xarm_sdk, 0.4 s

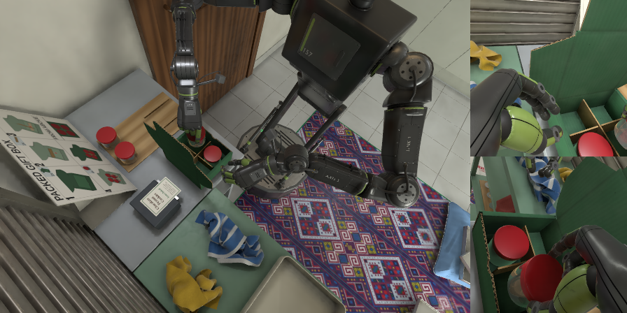R 493 -170 132, 2 0 -100, 60 80 1, 40, tips 15 9 125, 15 84 125, 6 45 63, -10 43 56, -22 42 51. L 509 9 159, 6 -70 -71, -100 -8 -1, 13, tips 15 -33 125, 24 -61 126, 6 -61 126, -10 -41 66, -22 -39 60. Base. Camera 732 170 872, -34 -22 -91, -71 69 10
right.set_servo_cartesian([493.5, -169.7, 132.5, 179.4, 0.8, 142.8])
right.set_gripper_position(357)
right.move_thumb(15.4, 9.3, 124.5)
right.move_index(15.4, 84.5, 125.5)
right.move_middle(6.3, 44.7, 62.7)
right.move_ring(-10.4, 42.5, 55.7)
right.move_little(-22.1, 42.2, 50.7)
left.set_servo_cartesian([509.2, 9.0, 159.3, -179.6, -44.8, -85.6])
left.set_gripper_position(115)
left.move_thumb(15.0, -33.2, 124.6)
left.move_index(23.6, -61.0, 125.7)
left.move_middle(6.0, -61.3, 125.6)
left.move_ring(-9.8, -40.5, 65.8)
left.move_little(-21.7, -39.2, 59.7)
base.move(0.0, 0.0, 0.0)

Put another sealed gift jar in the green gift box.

right.set_servo_cartesian([494.2, -170.2, 78.0, 179.4, 0.9, 142.8])
right.set_gripper_position(223)
right.move_thumb(15.8, 26.5, 122.7)
right.move_index(16.4, 67.5, 123.7)
right.move_middle(6.3, 44.2, 63.0)
right.move_ring(-10.7, 42.8, 55.6)
right.move_little(-21.7, 42.2, 50.5)
left.set_servo_cartesian([509.4, 8.9, 159.3, -179.6, -44.8, -85.6])
left.set_gripper_position(120)
left.move_index(23.6, -60.6, 125.7)
left.move_middle(6.1, -61.9, 125.7)
left.move_ring(-9.8, -40.4, 65.3)
left.move_little(-21.5, -39.3, 59.7)
